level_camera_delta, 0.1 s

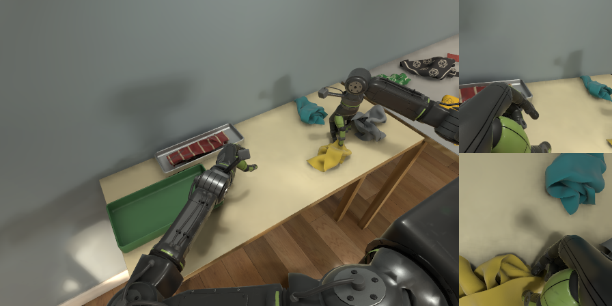R 369 692 683, 5 78 -62, -7 62 78, 12, tips 15 28 124, 15 66 125, 6 44 74, -10 40 66, -21 39 59. L 47 616 538, 66 65 37, 39 12 -91, 22, tips 15 -21 124, 15 -72 125, 6 -43 74, -10 -40 66, -21 -39 59. Base. Camera 1515, -2 74 68, 100 2 0

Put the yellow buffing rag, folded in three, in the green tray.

R500500501500500500497t500502500i500497501m500500501r500500500l501500499 L500500500500500500501t500500500i500500500m500500500r500500500l500500500 B500500500
